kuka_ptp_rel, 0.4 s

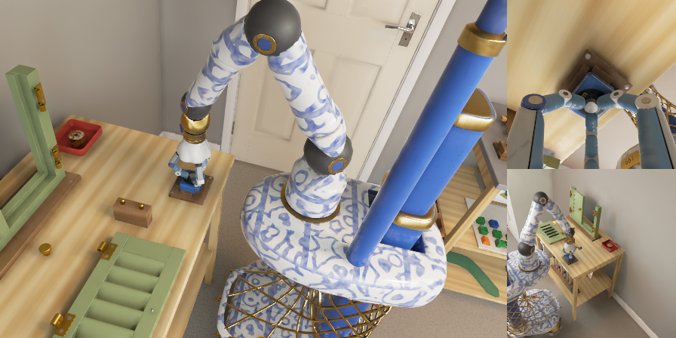R joints -27 28 -39 133 37 30 134, 390 -41 43, 0 0 -100, -100 -9 0, 20, tips 0 -19 131, 16 9 132, -15 9 132. Torso joints 496. Base. Camera 192 709 823, 3 -73 -68, -97 -17 14

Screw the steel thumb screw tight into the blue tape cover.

PTP_REL {A1 10.42, A2 -3.20, A3 12.27, A4 0.35, A5 -11.62, A6 -3.51, A7 -40.14}
GRIP(26.0)
SET_thumb({thumb_x 0.0, thumb_y -2.1, thumb_z 0.9})
SET_index({index_x 1.2, index_y 1.3, index_z 0.8})
SET_middle({middle_x -2.5, middle_y 1.4, middle_z 1.4})
